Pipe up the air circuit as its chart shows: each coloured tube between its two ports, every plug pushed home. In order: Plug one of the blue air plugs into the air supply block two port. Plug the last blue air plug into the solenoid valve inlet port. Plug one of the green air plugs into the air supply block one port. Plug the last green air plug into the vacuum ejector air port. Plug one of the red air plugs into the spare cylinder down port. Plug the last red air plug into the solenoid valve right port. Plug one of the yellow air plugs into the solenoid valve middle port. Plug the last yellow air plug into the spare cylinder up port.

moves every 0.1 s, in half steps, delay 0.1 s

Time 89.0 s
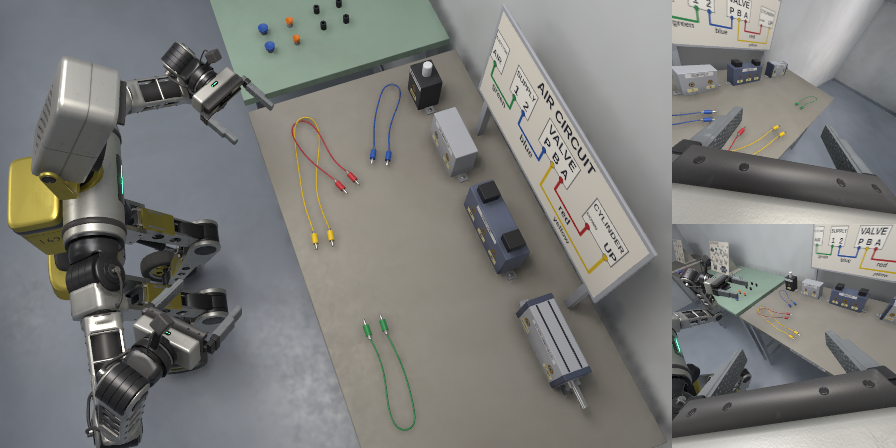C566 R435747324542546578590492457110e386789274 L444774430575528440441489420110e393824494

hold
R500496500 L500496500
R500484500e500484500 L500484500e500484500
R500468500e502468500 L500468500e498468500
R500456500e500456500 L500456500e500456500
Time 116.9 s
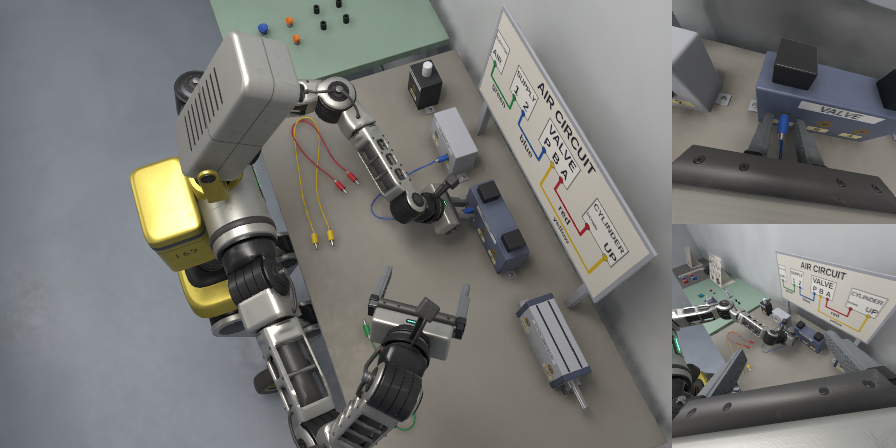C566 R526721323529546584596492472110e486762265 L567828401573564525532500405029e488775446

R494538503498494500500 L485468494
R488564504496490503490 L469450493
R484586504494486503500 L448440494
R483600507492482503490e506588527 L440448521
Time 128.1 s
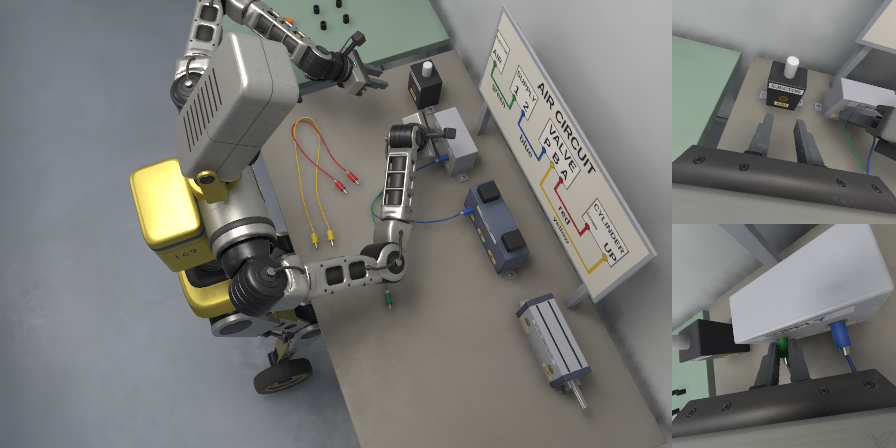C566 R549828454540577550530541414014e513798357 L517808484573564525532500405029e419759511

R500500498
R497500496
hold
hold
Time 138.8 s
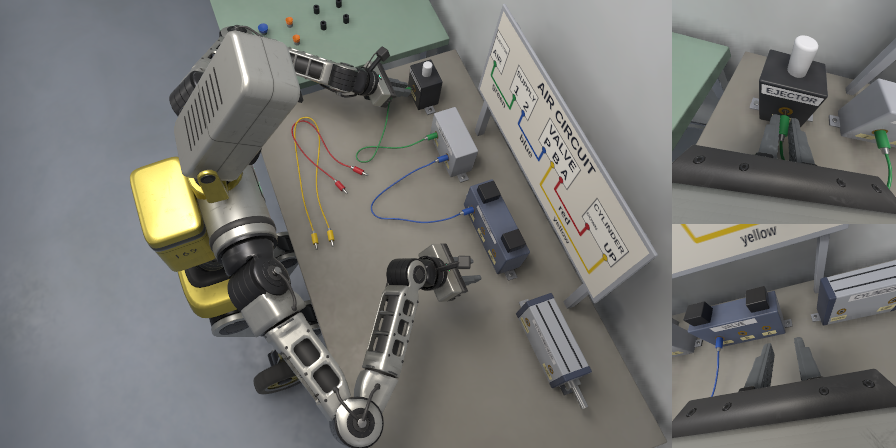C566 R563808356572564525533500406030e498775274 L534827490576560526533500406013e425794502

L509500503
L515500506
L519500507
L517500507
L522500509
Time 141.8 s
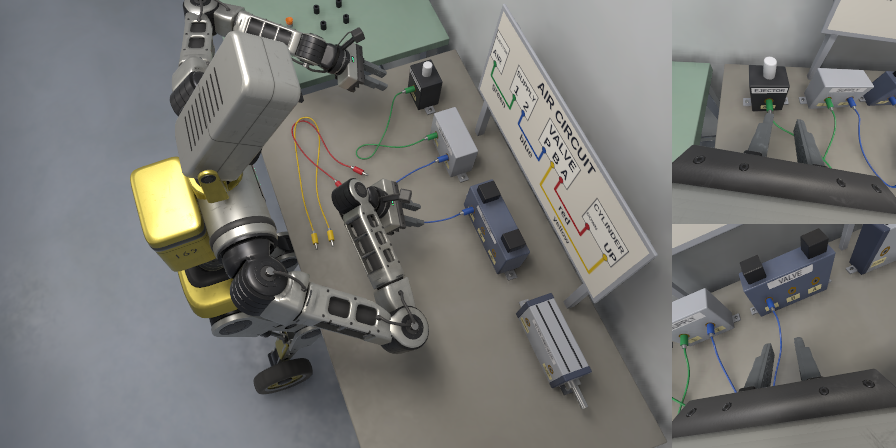C566 R532812395571570509512501401030e523787326 L517808483580560502502500400029e407774509

R439510578499512506500e527414627 L498500500
R441508576499512504500e505424629
R439508576501512506500e486444621
R437510578501512506500e471462616
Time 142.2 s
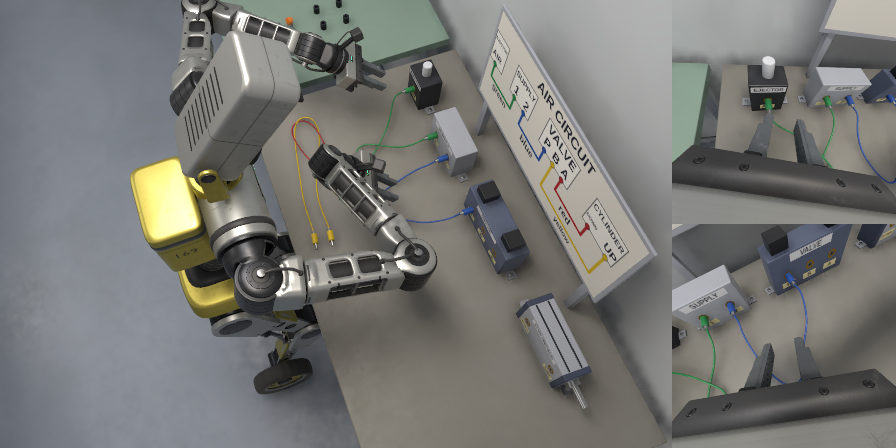C566 R519814412569572502502500400030e524772354 L517808483580560501502500400029e406774509

R439512576499512506500e462468607
R440514574499512506500e454468598
R447524567501510504500e452468584
R456536555503506504500e454482568
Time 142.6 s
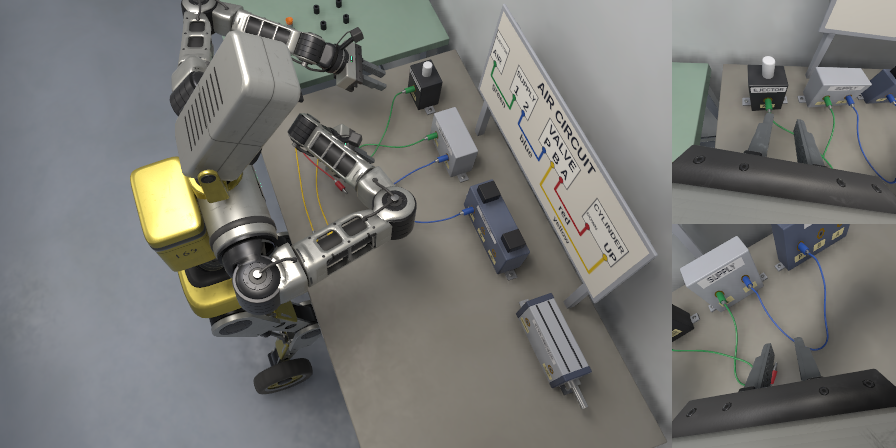C566 R506818428567574495493499400030e514765376 L517808483580560501502500400029e406774509

R466542544503504504500e461504548
R475544532500504502500
R481538523500502502500
R486526516
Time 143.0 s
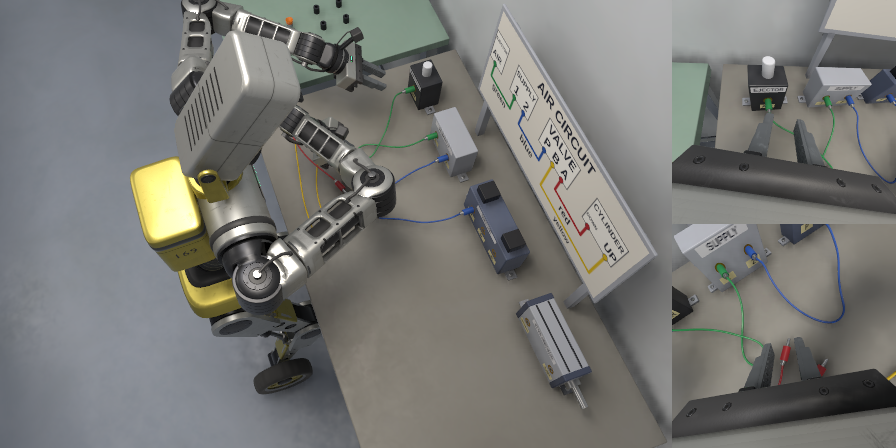C566 R500827436566575493489499401030e507767385 L517808483580560501502500400029e406774509

R493514509
hold
hold
hold
hold
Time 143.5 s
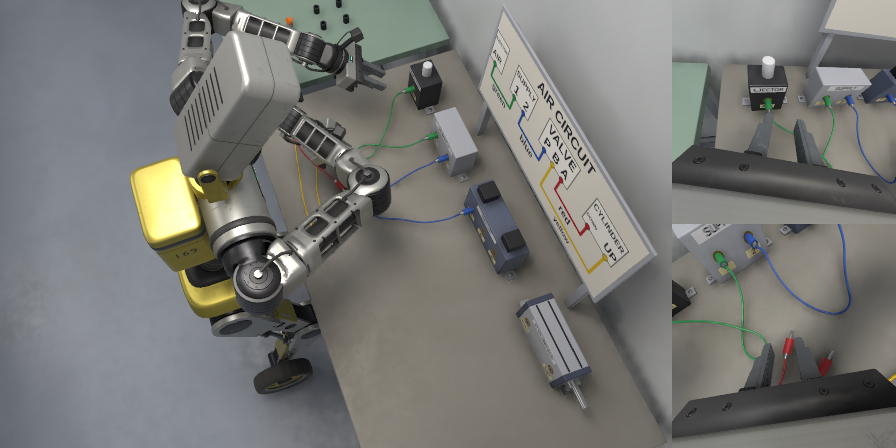C566 R499829437565575493490500401030e506768386 L517808483580560501502500400029e406774509

hold
R500500500500502500500
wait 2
R504516499
R510532499
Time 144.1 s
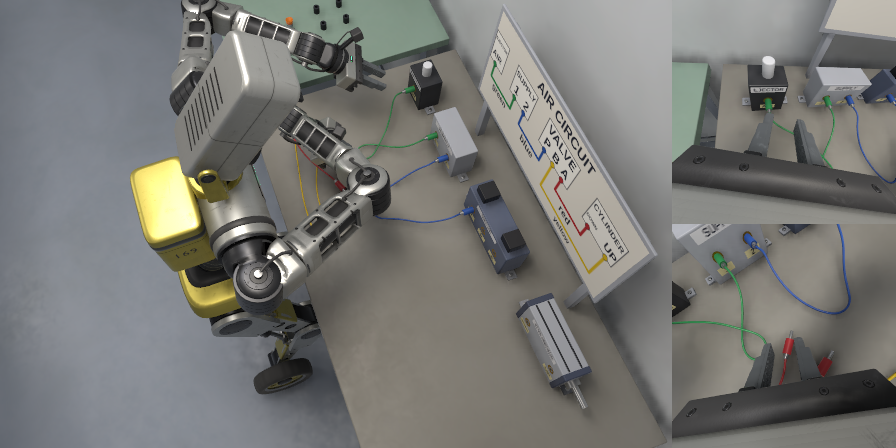C566 R499829437565575493489500401030e506769386 L517808483580560501502500400029e406774509

R512538496500502500500
R508534497
R506526499
R504518499
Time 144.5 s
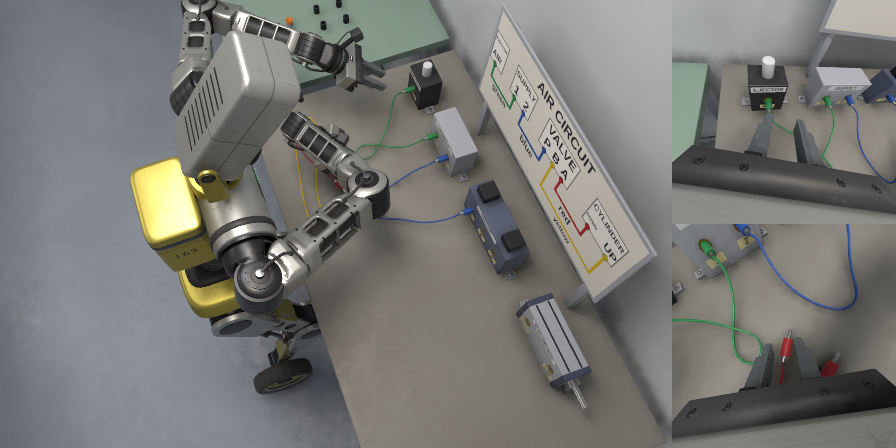C566 R501837436565575492488500401030e505773385 L517808483580560501502500400029e406774509

hold
R500502500
R500500500500500500470
hold
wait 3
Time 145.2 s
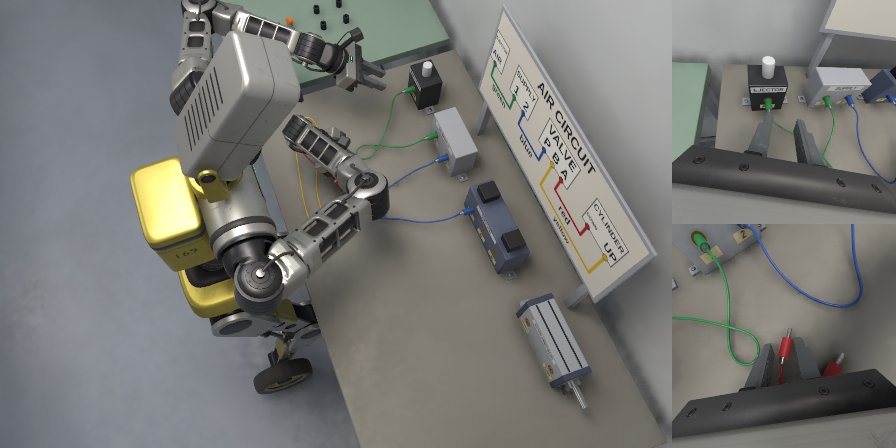C566 R501838436565575492488500401030e505773385 L517808483580560501502500400029e406774509

hold
hold
hold
hold
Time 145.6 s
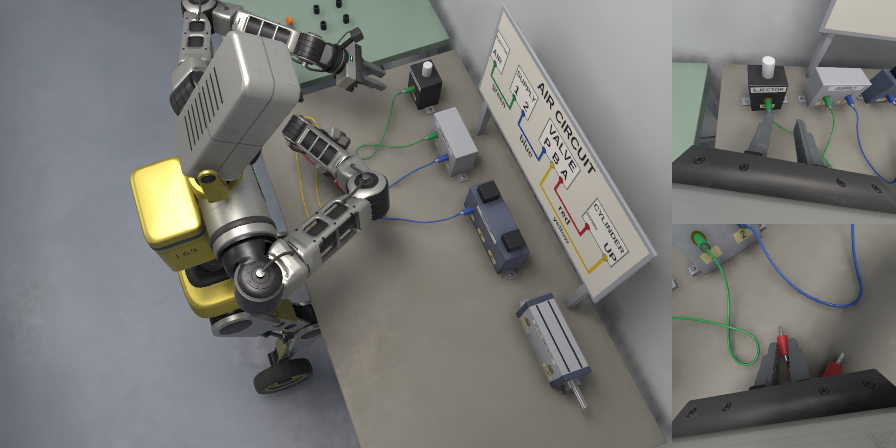C566 R501838436565575492488500401014e505773385 L517808483580560501502500400029e406774509

hold
R502476498
R505452491500498500500
R515436476500496502500
R528430457500494500500
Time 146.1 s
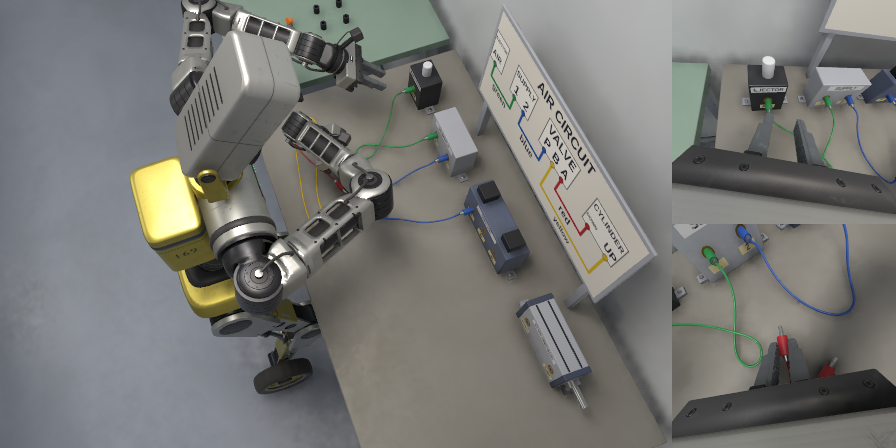C566 R503830434565576494490500401014e509768382 L517808483580560501502500400029e406774509

R537438440500492500500e550426446
R545452424498492500500e545404437
R550470416498492500500e543426423
R551486411498492502500e543458409
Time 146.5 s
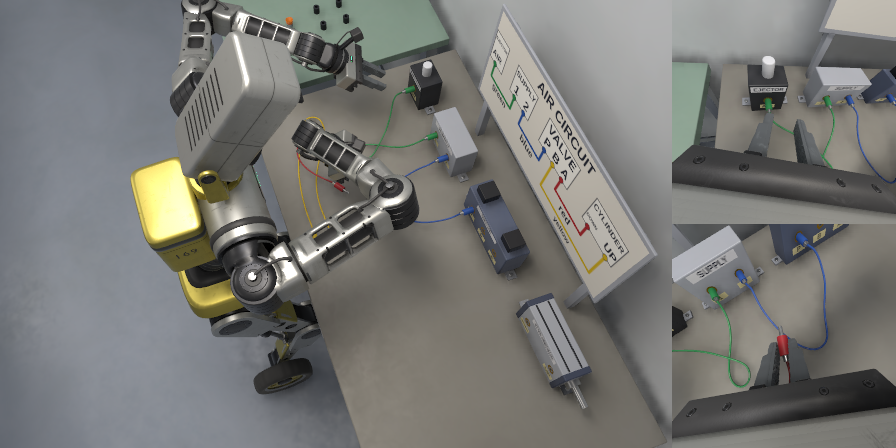C566 R512819418565576498497500400014e520752368 L517808483580560501502500400029e406774509

R553496409500492502500
R551500411500492500500
R551502411498490500500
R551502411498490500500
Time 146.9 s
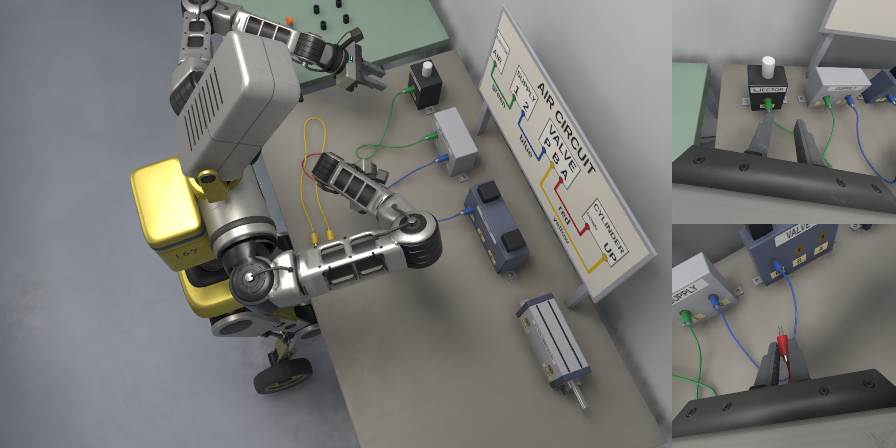C566 R524818399565576502504500400014e527747344 L517808483580560501502500400029e406774509

R553500411500492500500
R551500411500492500500
R551500411498492500500
R551500411498492500500
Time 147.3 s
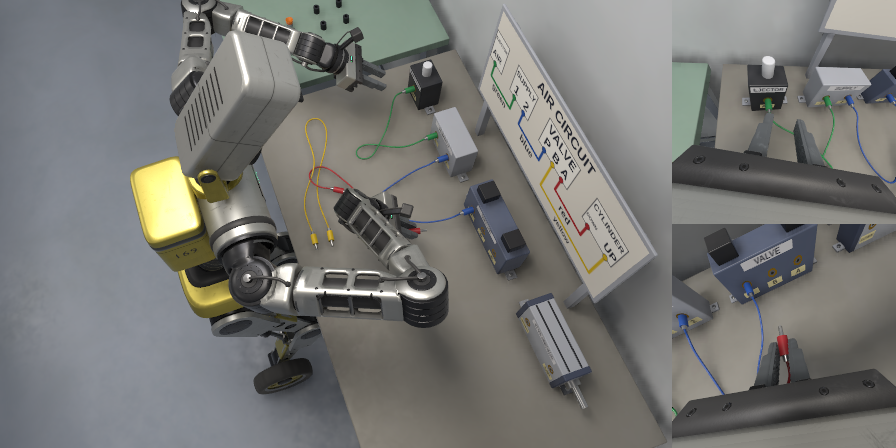C566 R535818379564576507511500401014e526745316 L517808483580560501502500400029e406774509

R551500411500492502500
R551500411500490502500e432536357
R553500411500490500500e416556361
R553500409500492498500e410542386 Le500498500
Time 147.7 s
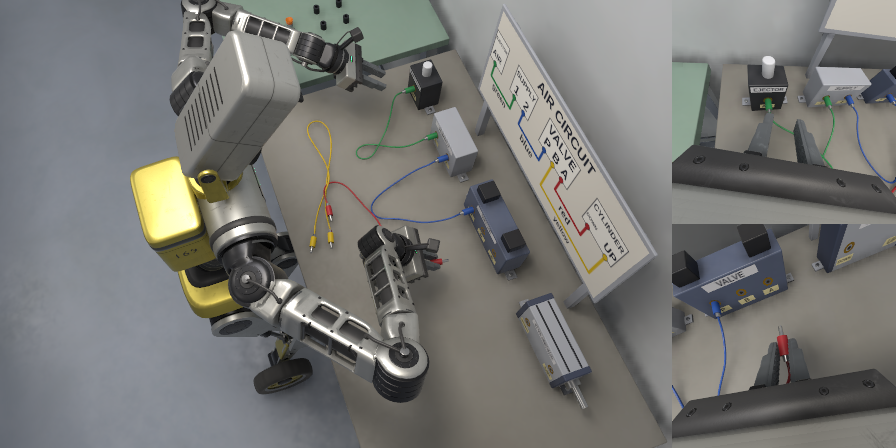C566 R547819360563577511518500402014e511752285 L517808483580560501502500400029e406774509

R553498409500492500500e412528412
R553500409500492500500e414526428
R551502409500490500500
R551502411500490500500
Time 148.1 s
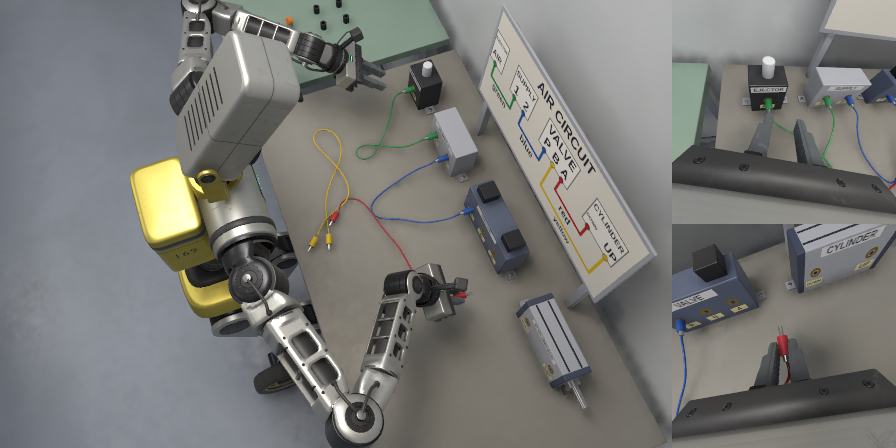C566 R558819340562577516524500403014e493758269 L517808483580560501502500400029e406774509

R558506418498490500500
R564516432498490500500
R567532464500492500500
R564542496500494500500
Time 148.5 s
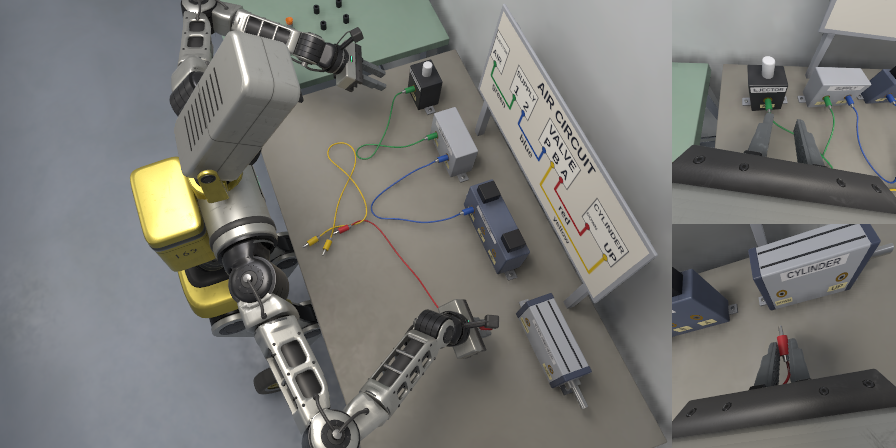C566 R572822326560577520531501405014e489759267 L517808483580560501502500400029e406774509

R557538516
R549526519
R535512515
R522504509e521492519
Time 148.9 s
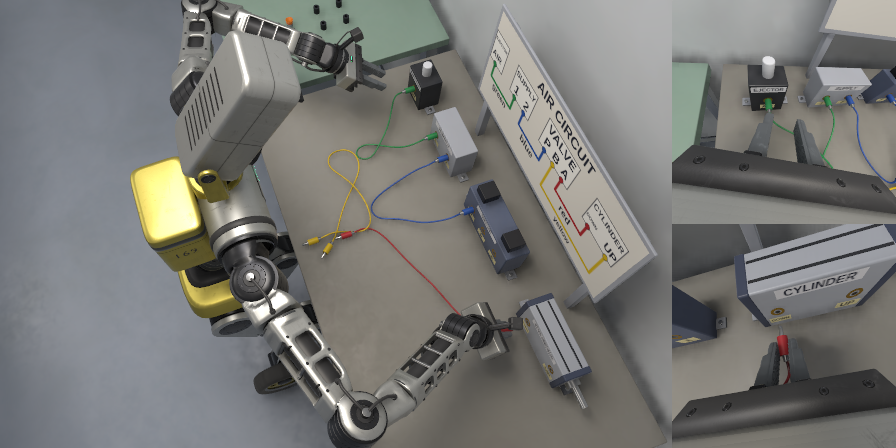C566 R583828329560578521532500405014e500758274 L517808483580560501502500400029e406774509

R511500504
hold
hold
R500500500500498500500
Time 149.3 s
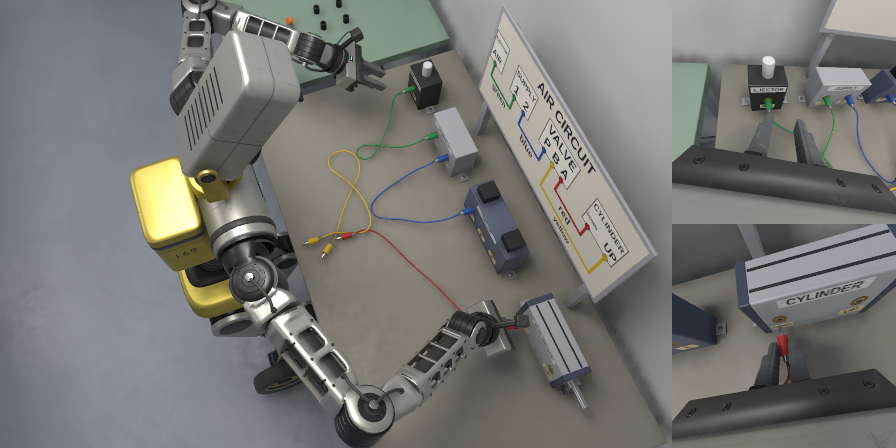C566 R584828329560578521532500405014e501757275 L517808483580560501502500400029e406774509

hold
hold
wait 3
R504500499
R510498500
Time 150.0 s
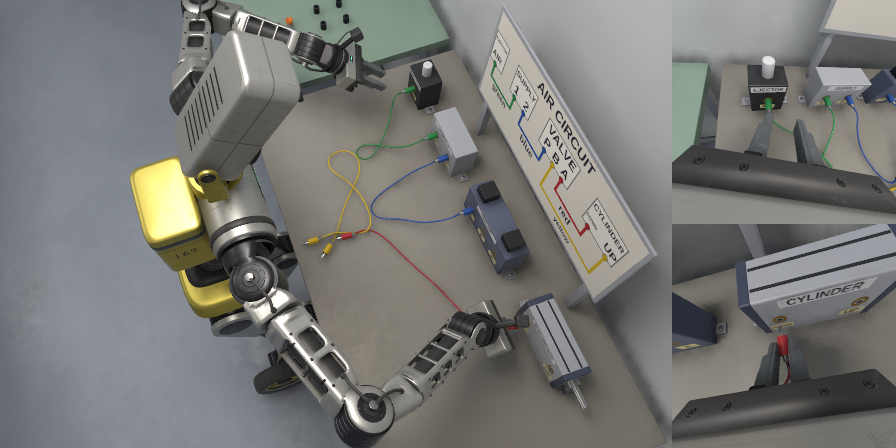C566 R584828329560578521533500406014e501757275 L517808483580560501502500400029e406774509

R512498502
R513498504
R513500504
R511500504
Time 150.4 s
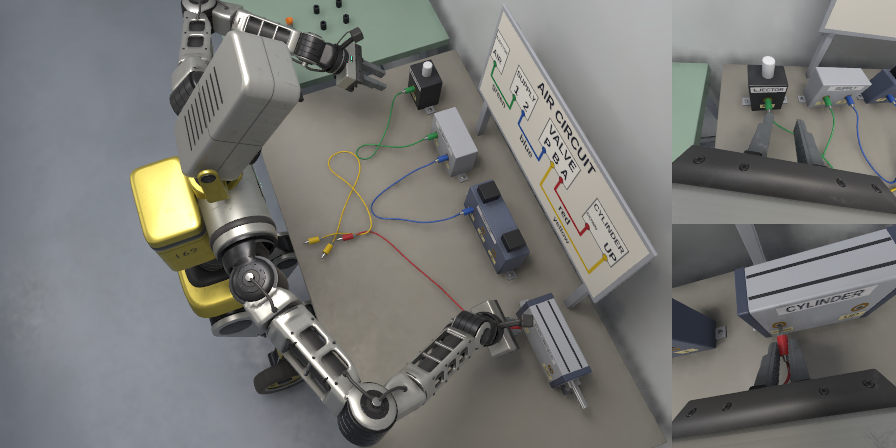C566 R587828330560578521533500406014e503757277 L517808483580560501502500400029e406774509

R509500503
hold
hold
R511500504
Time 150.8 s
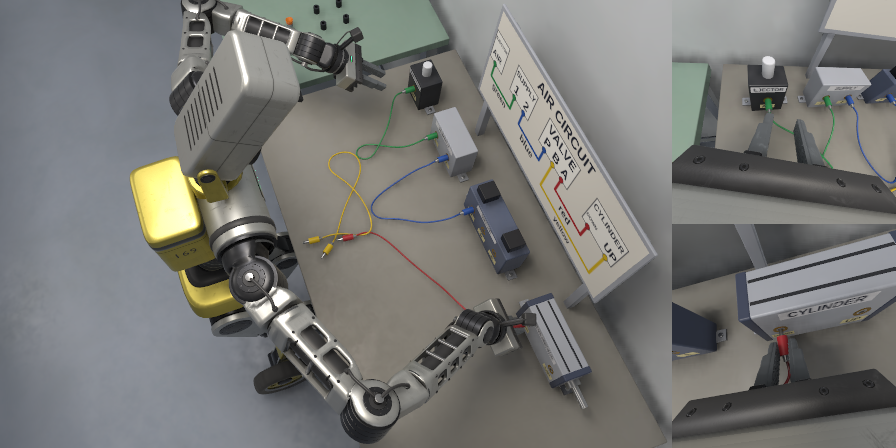C566 R588828330559578521533500406014e504757277 L517808483580560501502500400029e406774509

R519500507
R526500508
R524500509
R523500507
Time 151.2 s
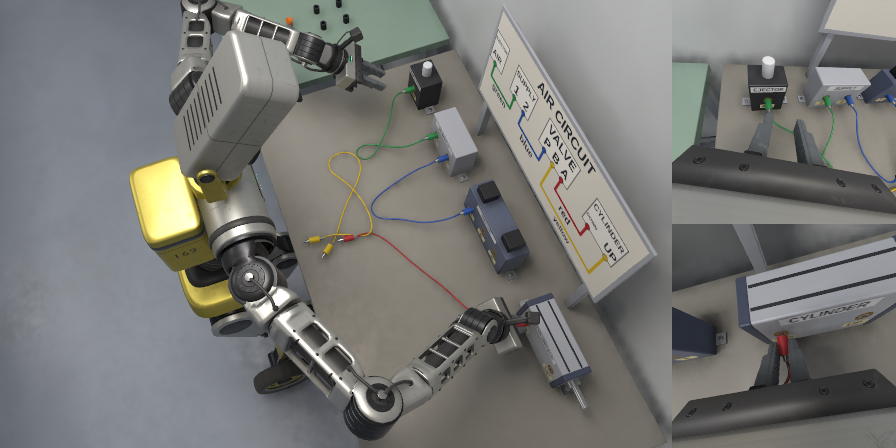C566 R590828331559578521533500406014e506757279 L517807483580560501502500400029e406774509

R515500504
R506500501
R498500498
R496500499
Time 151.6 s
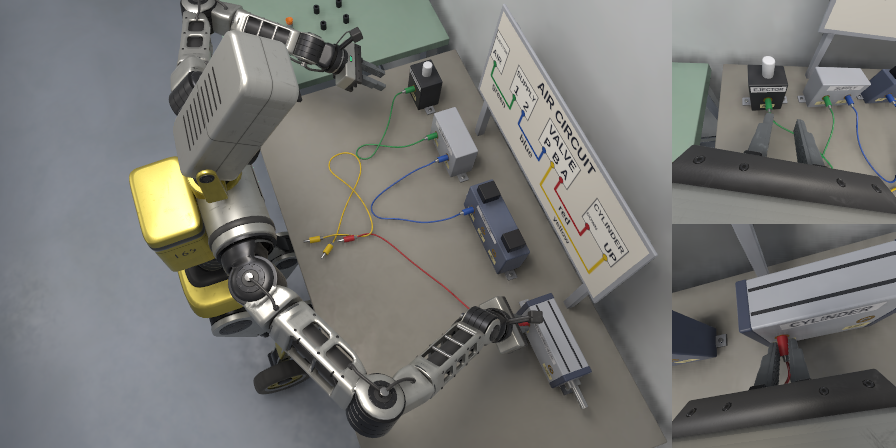C566 R591828331559578521533500406014e506757279 L517808483580560501502500400029e406774509

hold
hold
R498500500500500500516
hold
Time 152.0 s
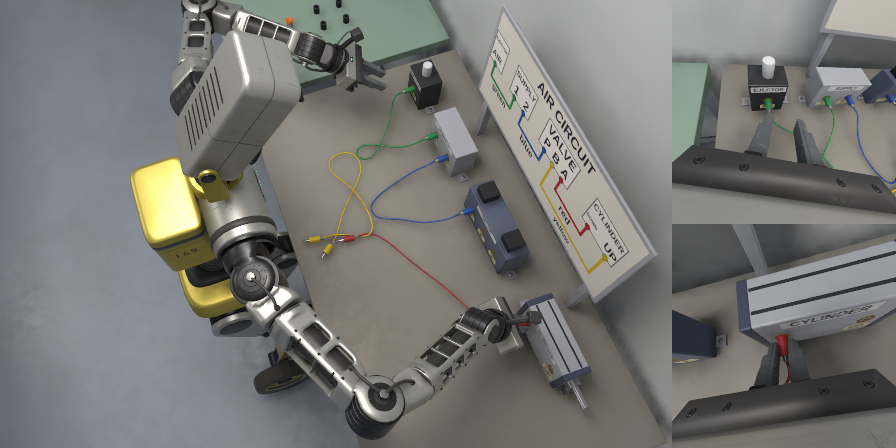C566 R591828331560578521533500406015e506757279 L517808483580560501502500400029e406774509

hold
hold
R493488497
R483468494
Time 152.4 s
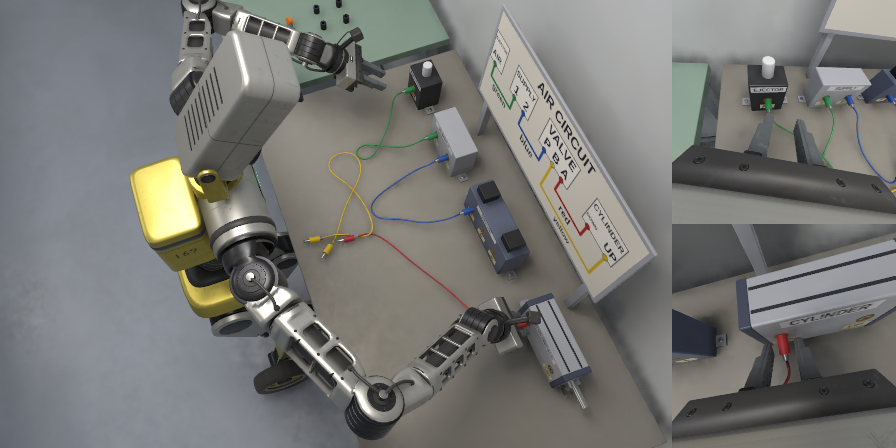C566 R590827331560578521533500406030e505757278 L517808483580560501502500400029e406774509

R464454499500494500500
R437454512500482500500
R422464522500472500500
R424478530502466498500
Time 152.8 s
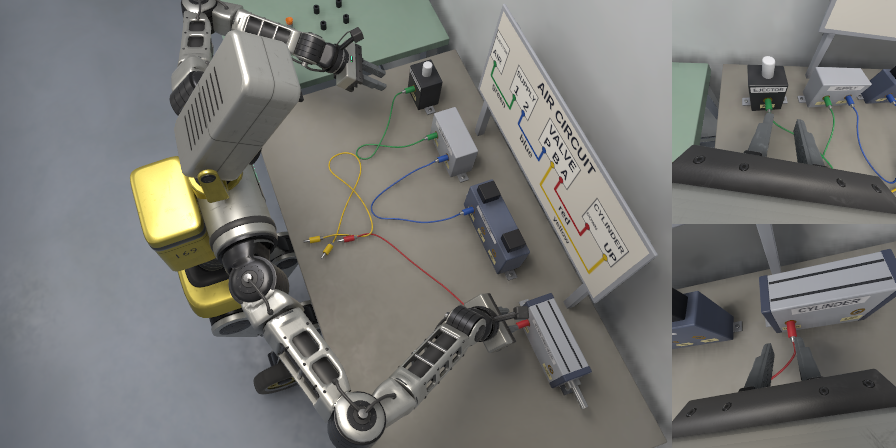C566 R577818333557577528544500410030e495757270 L517808483580560501502500400029e406774509

R436490534502464500500
R451496536502462500500
R459500537502462500500
R463504534502462500500
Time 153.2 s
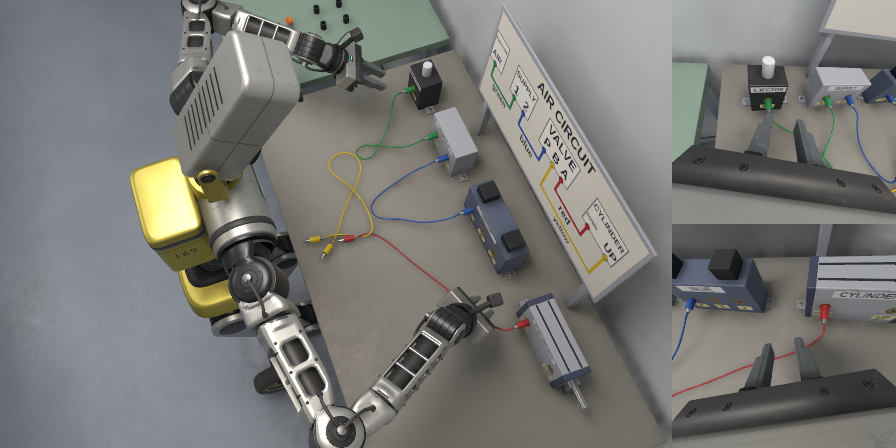C566 R566817340548576543567500426030e489758267 L517808483580560501502500400029e406774509

R463504534502462500500
R462502532502464500500
R460502532502464500500
R460502532502462500500
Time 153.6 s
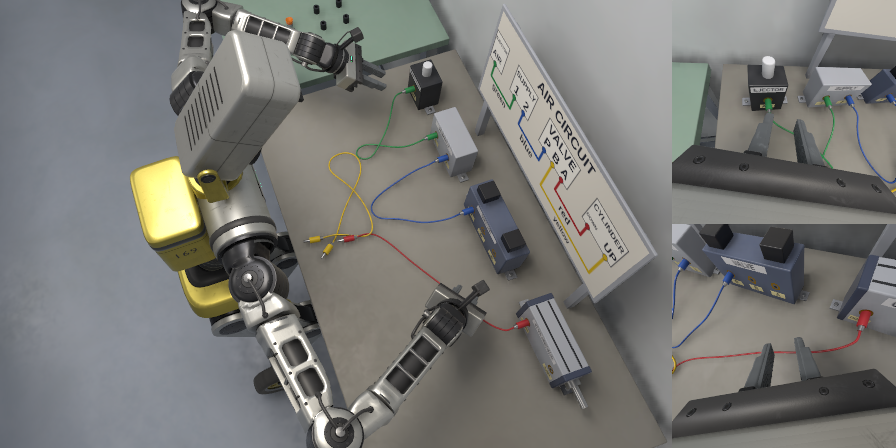C566 R557817347534576556585501447030e489759267 L517808483580560501502500400029e406774509

R462502532502462500500
R462502532502462500500
R460502530502462500500
R460502530502462498500
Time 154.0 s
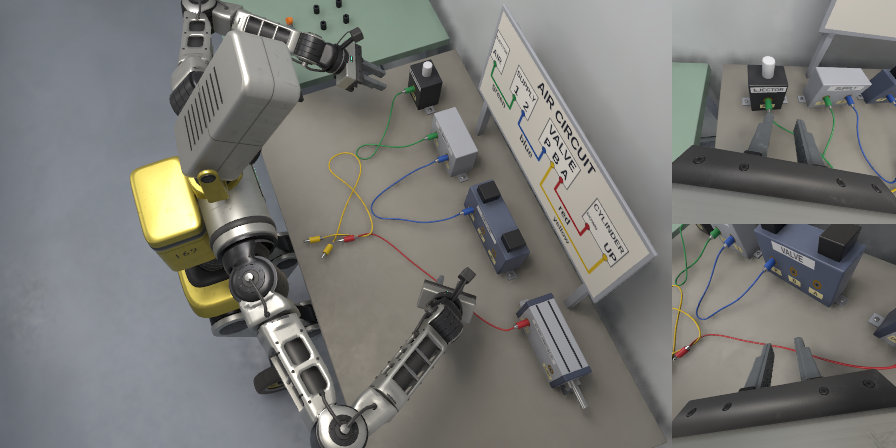C566 R549818354517575564596501473030e491758268 L517808483580560501502500400029e406774509

R460502530502462498500e520490511 Le500502500
R460502530502464500500
R462500528500464500500
R460502528500462500500
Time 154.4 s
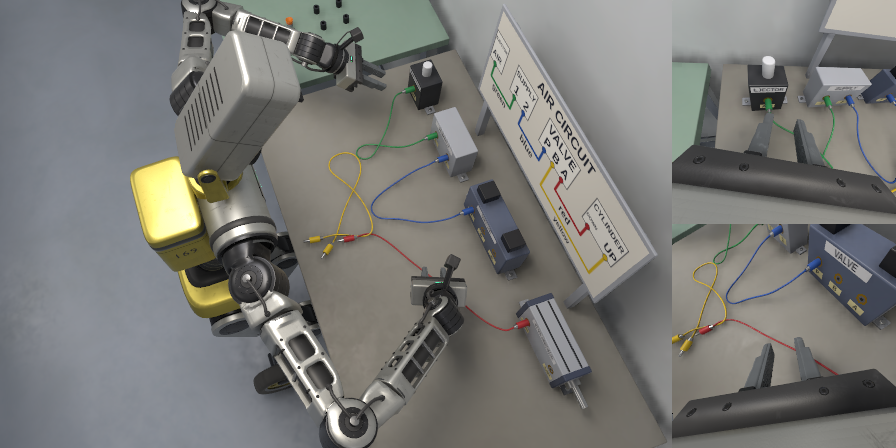C566 R540818361499574567600500501030e496757271 L517808483580560501502500400029e406774509

R460502528502462502500
R460502528502462502500
R459502526502464502500
R461502526502464502500
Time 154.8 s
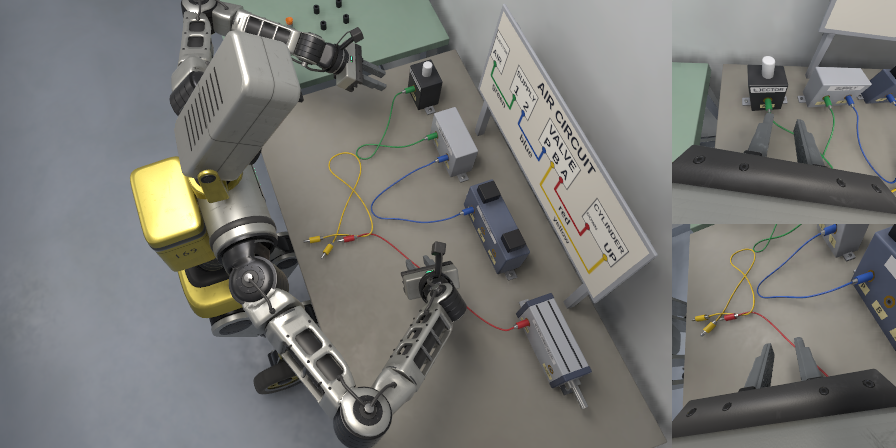C566 R531818367479573565596501529030e502756275 L517808483580560501502500400029e406774509

R461502526502464502500
R461502526500464502500
R461502526500462500500
R461502526502462500500e534496537
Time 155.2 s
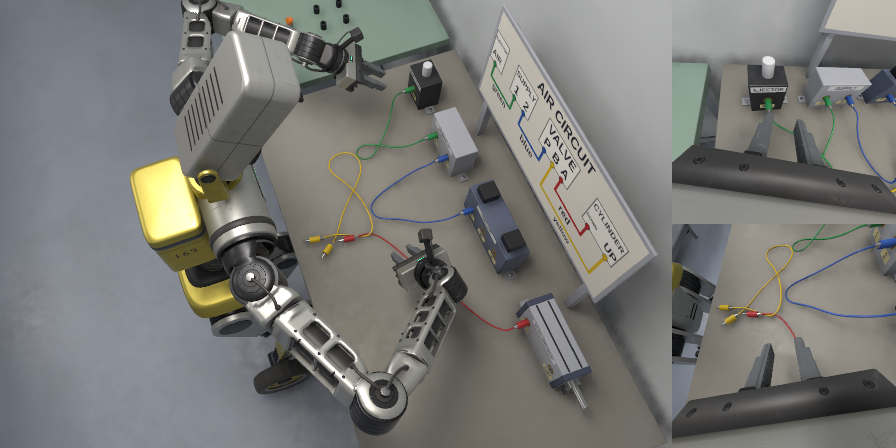C566 R522819373461572557583501555030e509756282 L517808483580560501502500400029e406774509

R461502524502464502500e532494538
R461500524502464502500
R461502524500464502500
R463502524500464502500
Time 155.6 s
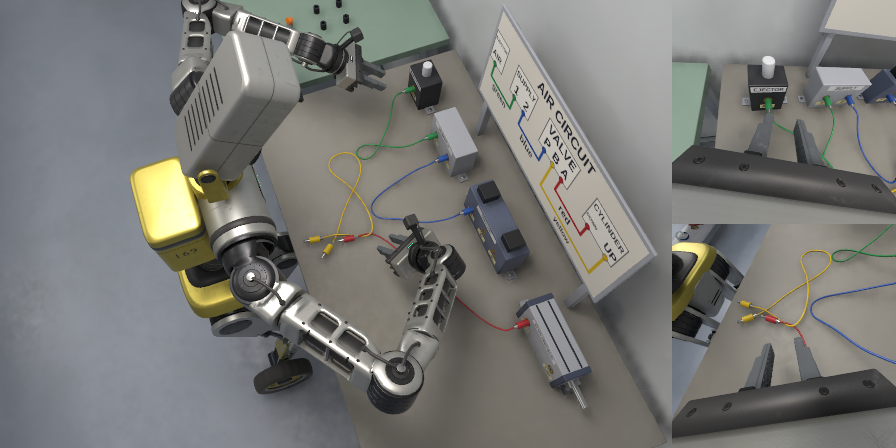C566 R514819378446571545565501576030e516756291 L517808483580560501502500400029e406774509

R463502524502464500500
R463504522502464500500
R461512522502464502500
R459524524500466502500e528510563
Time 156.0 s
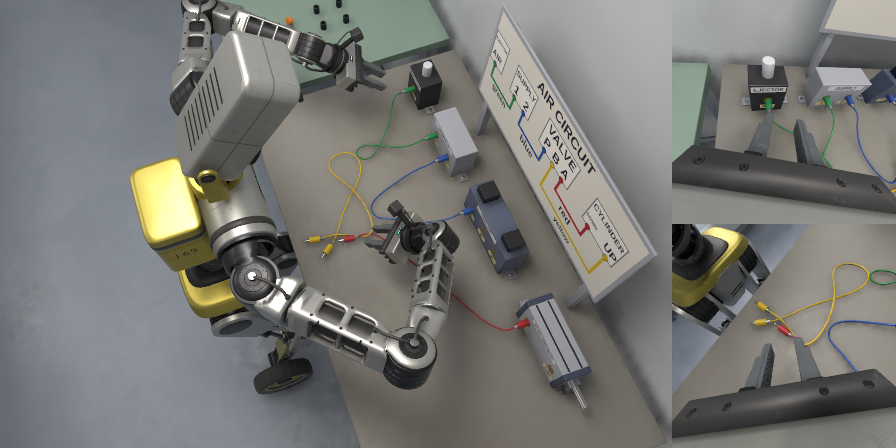C566 R505820383435570529541500591030e522757302 L517808483580560501502500400029e406774509

R461532524500470502500e525510557
R467532521500476502500
R472526514500482500500
R481518511500488500500
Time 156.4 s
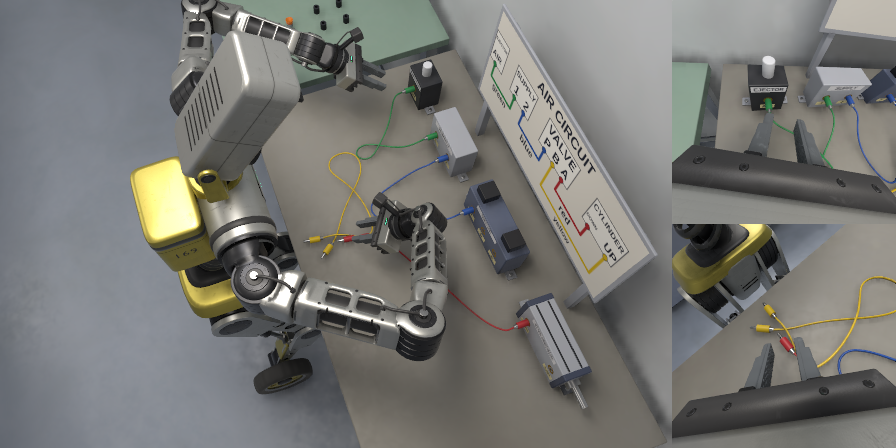C566 R498827388430570516523501597030e526760313 L517808483580560501502500400029e406774509

R489512506500494500500
hold
R500500500
hold
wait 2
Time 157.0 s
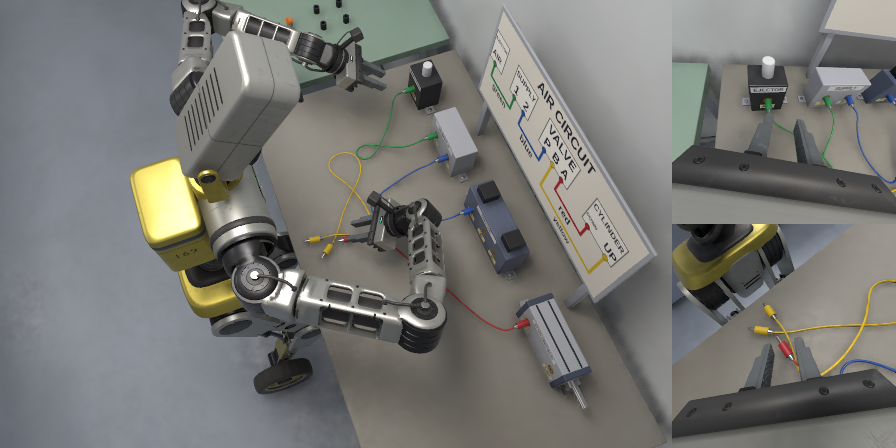C566 R496828388430570514520501598030e527761315 L517808483580560501502500400029e406774509

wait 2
R498504498500490500492
R496506499500482500500
R494508499502474500500
R493510497502470500500
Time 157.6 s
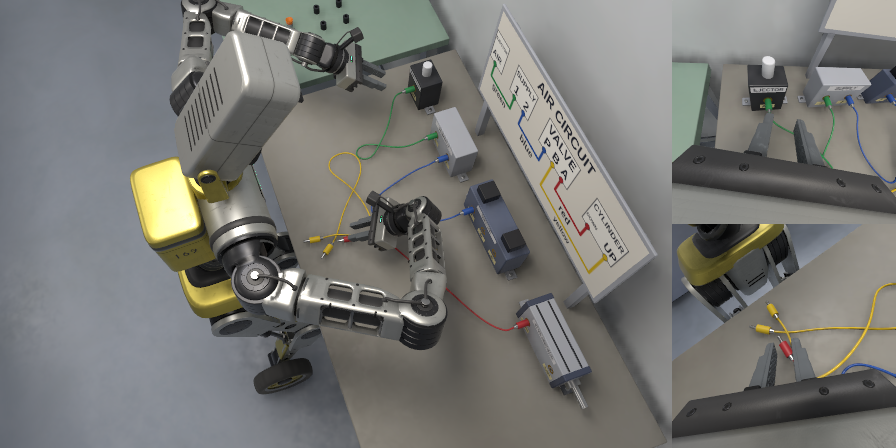C566 R496829388429570508511500599022e528762319 L517808483580560501502500400029e406774509

R493512497500468500500
R493512497500470500500
R496510499500474500500
R496506499500480500500
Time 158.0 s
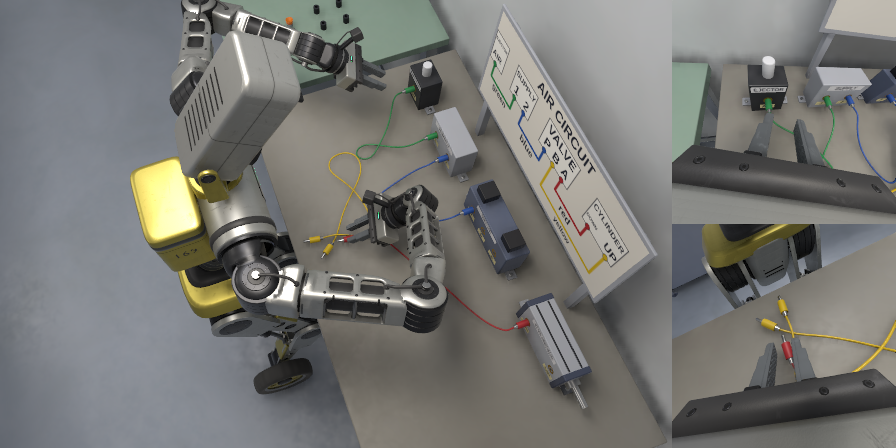C566 R494832388429570492488500599022e528764327 L517808483580560501502500400029e406774509

R498504498500486500500
R498504498500490500500
hold
hold
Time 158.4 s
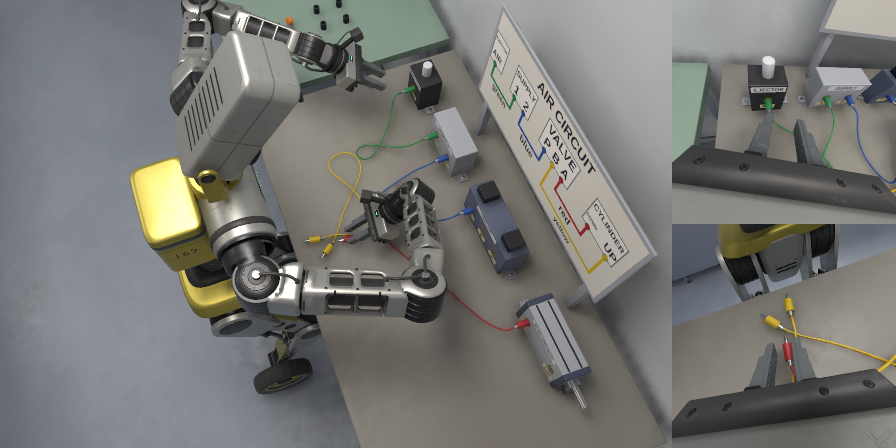C566 R494833387430569484478500598022e529765330 L517808483580560501502500400029e406774509

hold
hold
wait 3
R500512500e501498506
R500524502 Le502498500
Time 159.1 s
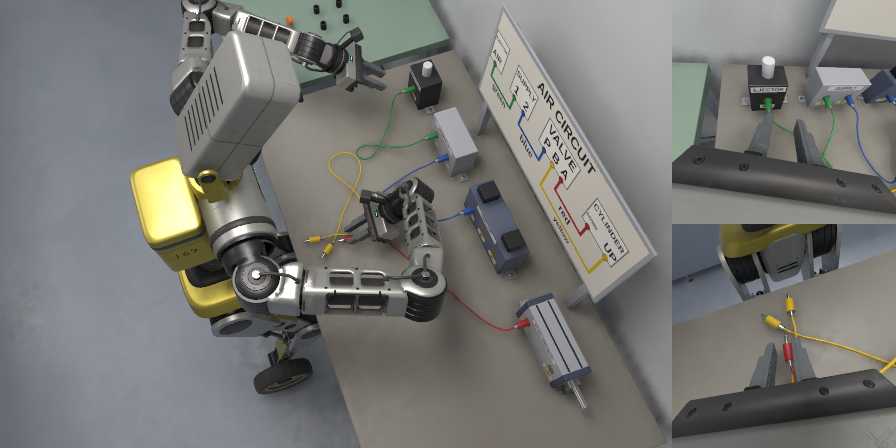C566 R494834387430569485478500598022e529765331 L517808483580560501502500400029e406774509

R500524502
R500520500
hold
R500502500
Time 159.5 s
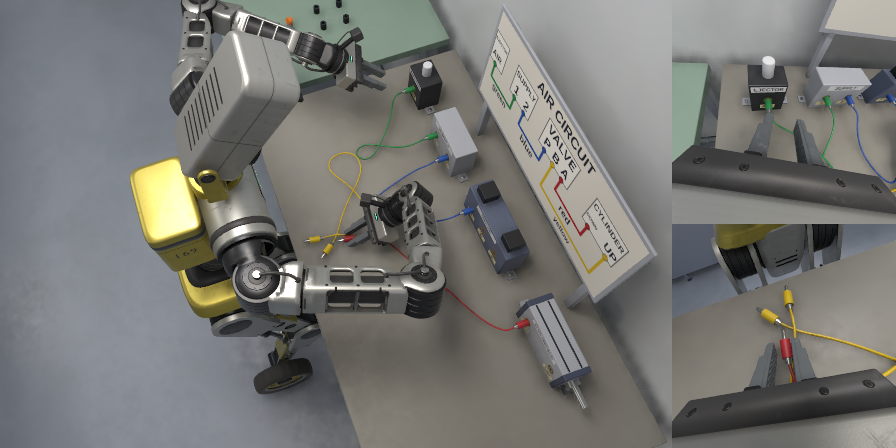C566 R494838387430569485478500598022e528766332 L517808483580560501502500400029e406774509

R500502500500500500478
hold
hold
hold
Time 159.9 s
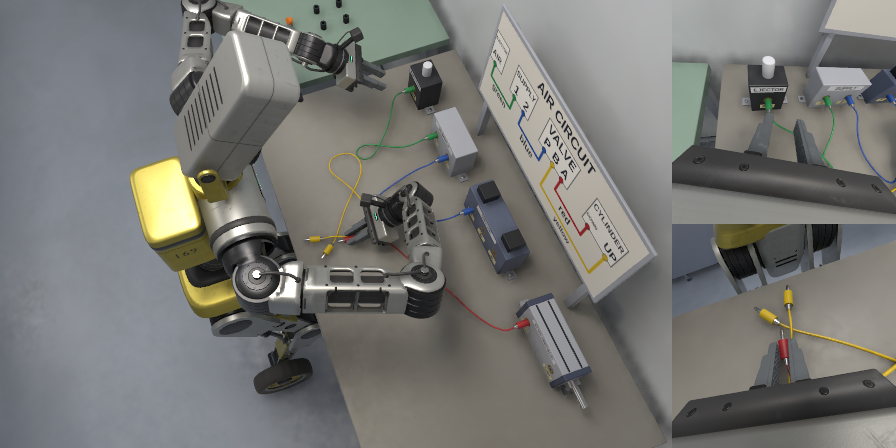C566 R494838388429569485478499598013e528766332 L517808483580560501502500400029e406774509

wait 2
R502482500500508498500
R504460499500518498500
R508450499500528500500
R512452500500534502500
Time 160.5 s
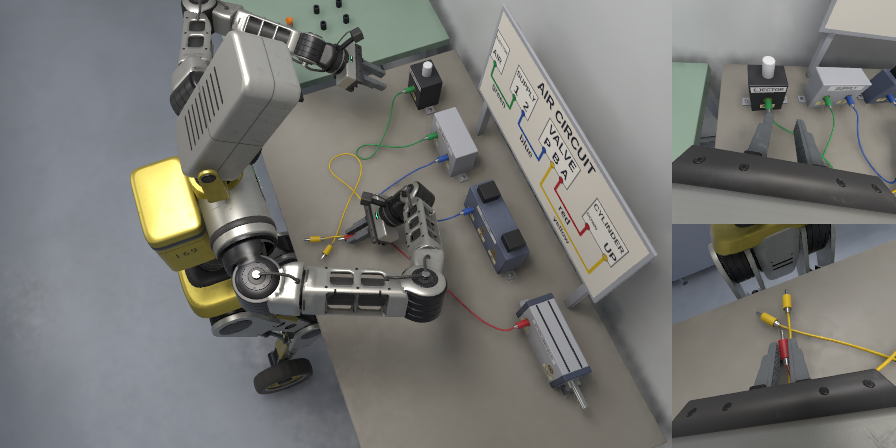C566 R494832387429570491487500599013e528762326 L517808483580560501502500400029e406774509

R518464499500536502500
R522476497500536500500
R523482494500538500500
R526482496500538500500
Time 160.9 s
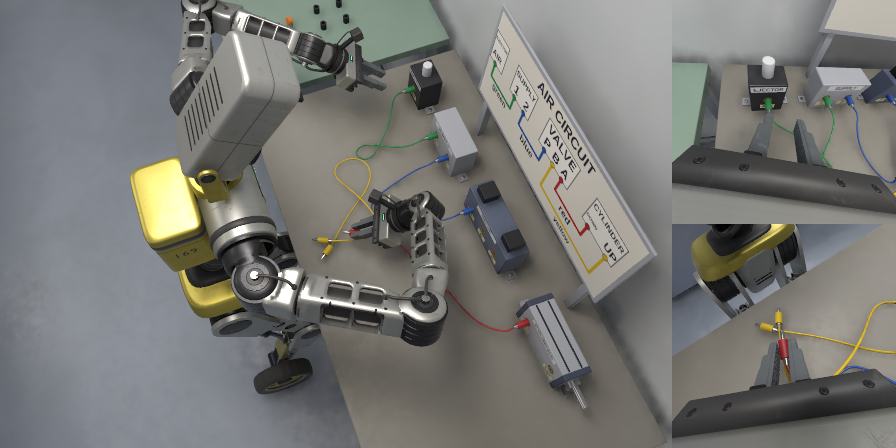C566 R499825387429570511515500599013e526759313 L517808483580560501502500400029e406774509

R526484496500538500500
R526484496500538500500
R525484494500538502500
R527486494500538502500e479486457
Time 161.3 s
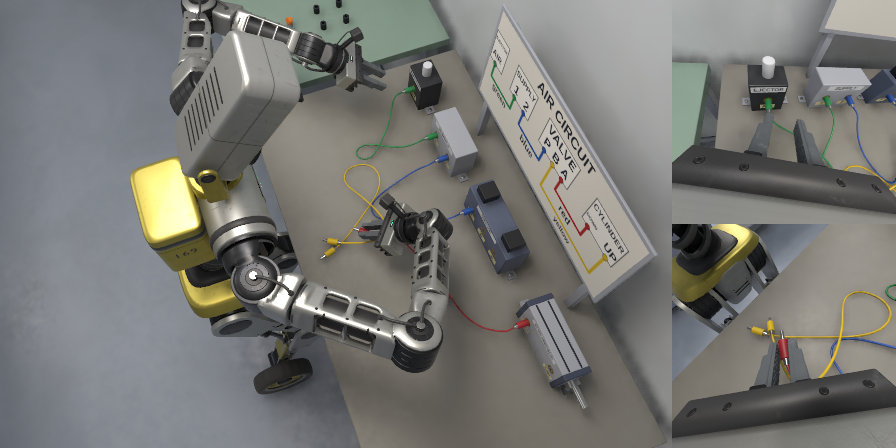C566 R504821386435570531543500590013e522758302 L517808483580560501502500400029e406774509

R527490494500538500500
R529492494500538498500
R531494491500538500500
R533498491500536500500
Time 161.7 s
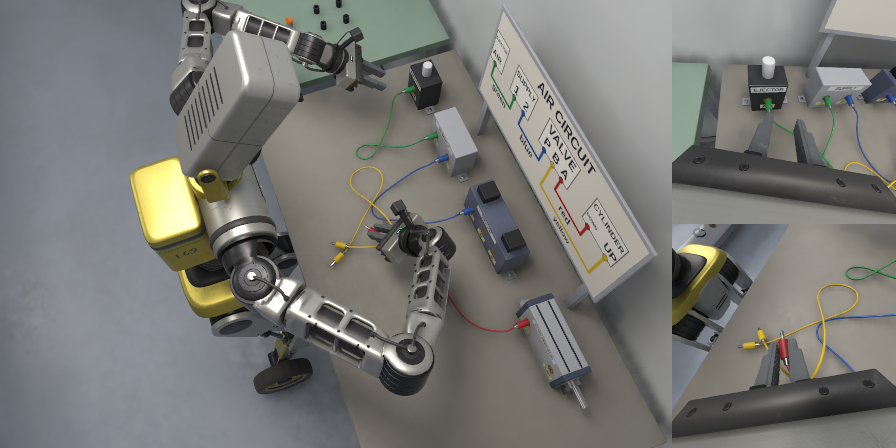C566 R511819385447569549567500574013e517756293 L517808483580560501502500400029e406773509

R531500491500536500500
R531500491500538500500
R533500491500538500500
R535500491500538500500
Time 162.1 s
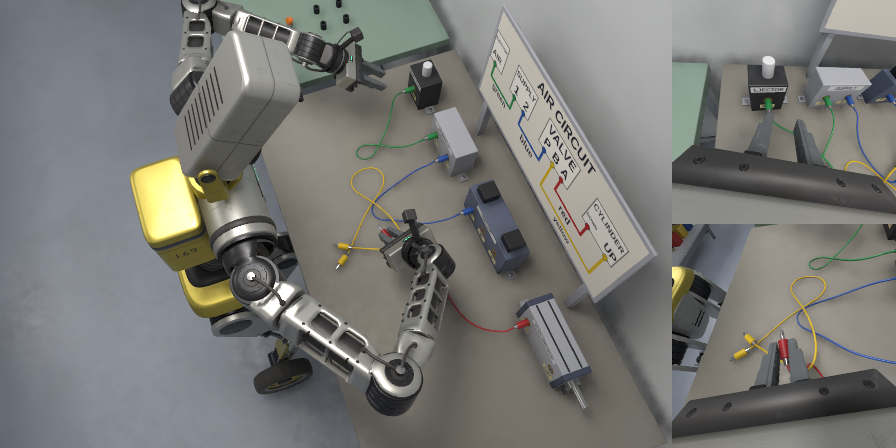C566 R518819383463569562586500552013e512756285 L517808483580560501502500400029e406773509

R535500489500538500500
R532500487500538500500
R533500489500538498500
R535500489500538498500
